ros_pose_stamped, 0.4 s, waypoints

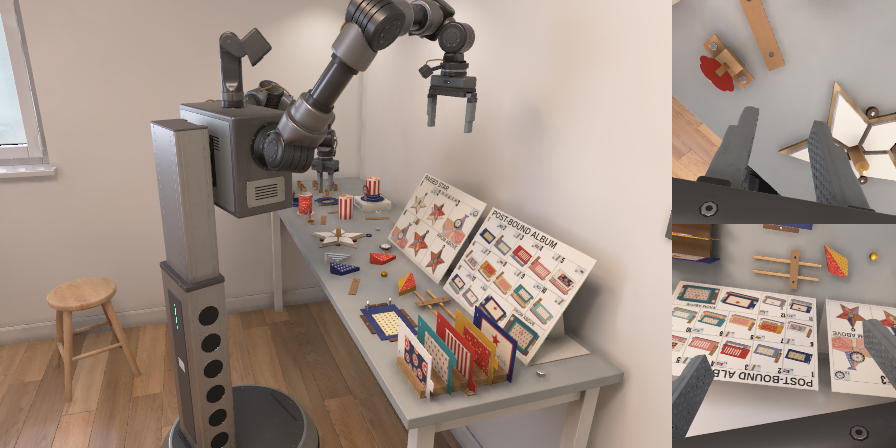R 418 -475 543, 0 0 -100, 0 100 0, 110. L 599 305 169, -1 0 -100, 31 -95 0, 37. Base. Camera -588 -1306 731, 58 74 -34, 79 -61 1
right_pose: {position: {x: 0.4184, y: -0.4753, z: 0.5430}, orientation: {x: 0.000, y: 1.000, z: 0.000, w: 0.001}}
right_gripper: {position: 0.1100}
left_pose: {position: {x: 0.5986, y: 0.3045, z: 0.1686}, orientation: {x: -0.988, y: -0.156, z: 0.004, w: 0.000}}
left_gripper: {position: 0.0375}
base: {forward: 0.0000, left: 0.0000, turn_left: 0.000}

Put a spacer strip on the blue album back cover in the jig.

right_pose: {position: {x: 0.4178, y: -0.4757, z: 0.5430}, orientation: {x: 0.000, y: 1.000, z: 0.001, w: 0.001}}
left_pose: {position: {x: 0.6312, y: 0.3579, z: 0.1116}, orientation: {x: -0.912, y: -0.410, z: -0.001, w: 0.002}}
